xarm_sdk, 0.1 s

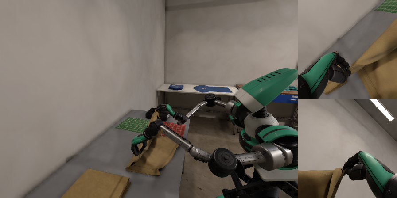R 705 -237 247, 98 -8 -19, 19 -1 98, 0, tips 12 49 121, 23 51 124, 3 57 126, -12 50 122, -27 51 109. L 748 177 141, 0 1 -100, -99 15 0, 0, tips 15 -44 122, 19 -59 125, 3 -57 125, -13 -52 122, -28 -54 109. Base. Camera 540 884 681, 20 -94 -29, -98 -20 -1
right.set_servo_cartesian([705.0, -237.3, 246.5, 100.8, 0.2, 85.2])
right.set_gripper_position(0)
right.move_thumb(12.4, 48.5, 121.3)
right.move_index(23.3, 51.3, 124.4)
right.move_middle(3.3, 56.9, 125.8)
right.move_ring(-12.3, 50.0, 121.8)
right.move_little(-27.5, 51.4, 109.0)
left.set_servo_cartesian([748.1, 177.3, 141.1, -179.8, 0.6, -98.4])
left.set_gripper_position(0)
left.move_thumb(15.3, -43.5, 121.7)
left.move_index(19.0, -58.9, 125.2)
left.move_middle(3.4, -56.8, 125.4)
left.move_ring(-12.5, -51.8, 121.6)
left.move_little(-28.0, -54.0, 109.1)
base.move(0.0, 0.0, 0.0)

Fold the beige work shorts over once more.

right.set_servo_cartesian([691.6, -237.2, 233.3, 101.9, 0.1, 86.3])
right.move_thumb(18.7, 72.0, 108.3)
right.move_index(19.9, 37.8, 117.5)
right.move_middle(4.5, 45.8, 120.5)
right.move_ring(-12.3, 49.9, 121.8)
right.move_little(-27.4, 51.3, 109.0)
left.set_servo_cartesian([737.4, 177.4, 133.0, -178.8, 0.6, -98.5])
left.move_thumb(18.7, -67.7, 109.2)
left.move_index(19.5, -41.0, 118.1)
left.move_middle(4.3, -47.4, 121.3)
left.move_ring(-12.5, -51.7, 121.6)
left.move_little(-27.9, -54.0, 109.1)
